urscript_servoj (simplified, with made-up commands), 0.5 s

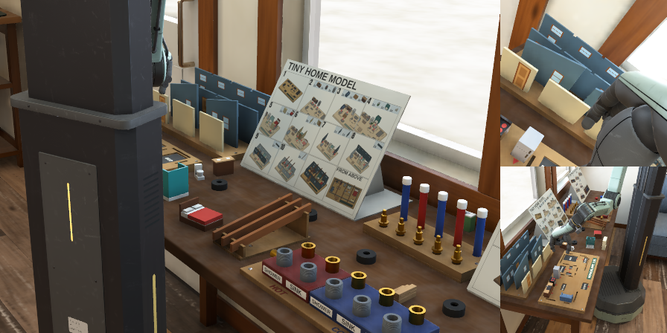R joints -50 17 89 -34 -90 68, 525 358 153, 2 5 -100, 92 -39 0, 37, tips 19 18 149, 20 95 150, 8 53 90, -13 48 80. Torso joints 785. Base. Camera -1121 -893 721, 81 46 -36, 50 -87 2
servoj([-0.8672, 0.2959, 1.5535, -0.5950, -1.5761, 1.1942])
rq_move(174)
set_thumb([0.019, 0.018, 0.149])
set_index([0.020, 0.095, 0.150])
set_middle([0.008, 0.053, 0.090])
set_ring([-0.013, 0.048, 0.080])
set_torso([0.785])
set_base([0.000, 0.000, 0.0000])

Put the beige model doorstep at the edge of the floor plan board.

servoj([-0.6567, 0.0933, 1.9051, -0.5127, -1.5863, 0.9571])
set_base([0.000, 0.000, 0.0003])
